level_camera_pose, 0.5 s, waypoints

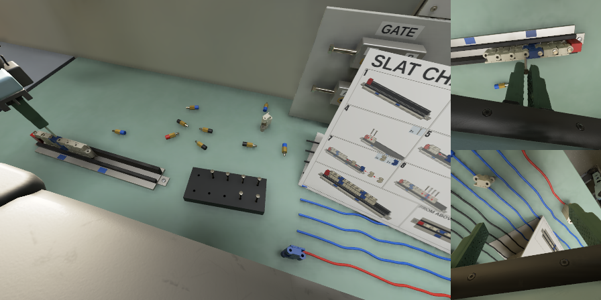R 613 280 -35, -1 100 1, -74 0 -67, 110. L -409 310 301, 0 100 0, -79 1 61, 7. Base. Head 17 54. Camera 436, 0 81 58, 100 0 0
R653570241499600501426500433110 L398578325500600500421501561007 B500500500 E500500

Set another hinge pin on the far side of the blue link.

L398581325500600500421501561000 E500499
